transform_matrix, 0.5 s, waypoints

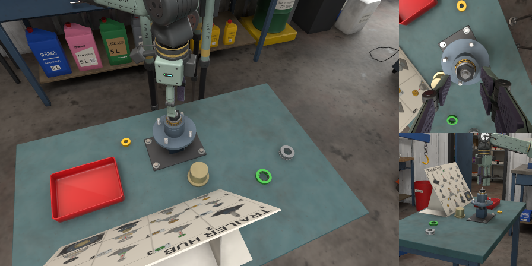R 704 -63 209, 0 0 -100, -96 28 0, 46. Base. Camera 1107 -88 642, -57 14 -81, 15 99 7
matrix: -0.280 -0.960 0.002 0.704 -0.960 0.280 0.000 -0.063 -0.001 -0.002 -1.000 0.209; gripper: 0.046
base: 0.000 0.000 0.000

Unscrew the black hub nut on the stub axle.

matrix: -0.287 -0.958 0.003 0.704 -0.958 0.287 0.002 -0.062 -0.003 -0.003 -1.000 0.175
